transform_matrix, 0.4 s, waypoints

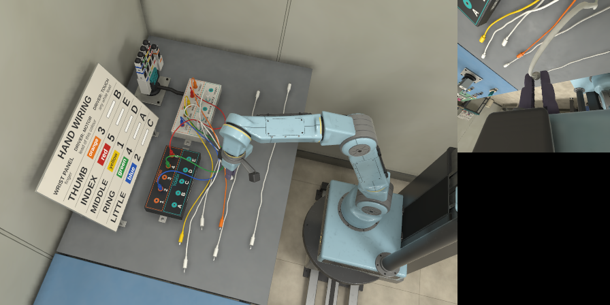R 558 126 156, 4 28 -96, -40 -88 -27, 10. Base. Camera 468 594 1296, 9 -43 -90, -97 -23 1
matrix: 0.914 -0.402 0.042 0.558 -0.398 -0.875 0.276 0.126 -0.074 -0.269 -0.960 0.156; gripper: 0.010
base: 0.000 0.000 0.000

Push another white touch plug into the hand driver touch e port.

matrix: 0.941 -0.111 0.321 0.637 -0.171 -0.971 0.166 0.092 0.294 -0.211 -0.932 0.163; gripper: 0.000
